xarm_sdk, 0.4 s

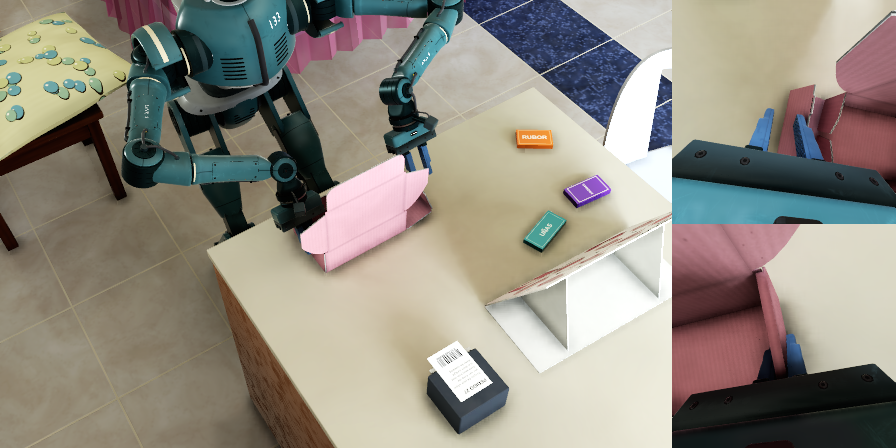R 528 -100 23, 49 1 -87, 1 -100 0, 9. L 527 207 92, 50 2 -87, 3 -100 -1, 29. Base. Camera 1572 -579 1536, -55 29 -78, 52 86 -5
right.set_servo_cartesian([527.8, -100.4, 23.0, -179.8, -29.6, 0.5])
right.set_gripper_position(71)
left.set_servo_cartesian([526.6, 207.0, 91.5, -179.6, -29.9, 1.4])
left.set_gripper_position(222)
base.move(0.0, 0.0, 0.0)

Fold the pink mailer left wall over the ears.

right.set_servo_cartesian([528.3, -99.7, 16.0, -179.7, -30.0, 0.5])
right.set_gripper_position(57)
left.set_servo_cartesian([527.8, 171.6, 105.7, -179.6, -30.1, 1.4])
left.set_gripper_position(421)
base.move(0.0, 0.1, 0.0)
